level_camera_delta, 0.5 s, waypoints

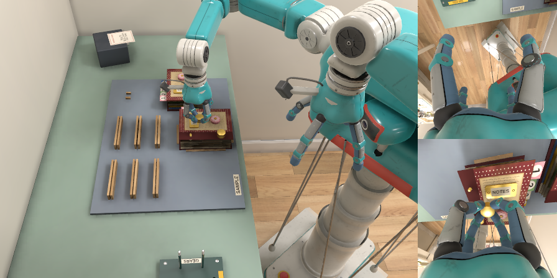R -3 781 770, 9 99 -8, 77 -2 64, 18, tips 0 -15 122, 15 0 122, 0 16 122, -16 0 122. L 215 486 432, 0 100 0, -65 0 76, 126, tips 0 73 123, 73 0 123, 0 -73 123, -73 0 123. Base. Camera 883, 2 75 66, 100 -3 0

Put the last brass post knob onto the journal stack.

R484511461499453500485t500520487i471500480m500471480r528500481 L500500500500500500500
